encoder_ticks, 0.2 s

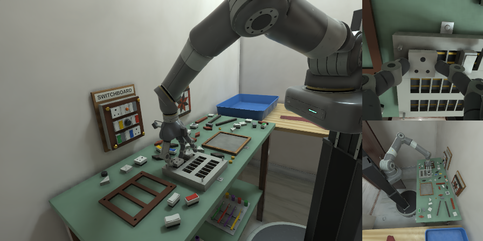R joints -35 69 -58 104 54 63 55, 582 -86 885, -2 -5 -100, -61 -79 5, 39, tips 0 -32 175, 30 97 176, 0 30 178, -30 100 174. Torso joints 871. Base. Camera 532 602 1291, 2 -94 -33, -100 0 -8
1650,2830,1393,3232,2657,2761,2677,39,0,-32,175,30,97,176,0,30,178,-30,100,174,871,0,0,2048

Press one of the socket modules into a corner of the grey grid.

1652,2834,1398,3230,2664,2757,2676,24,0,-20,172,30,98,176,0,11,172,-30,100,175,871,0,0,2048
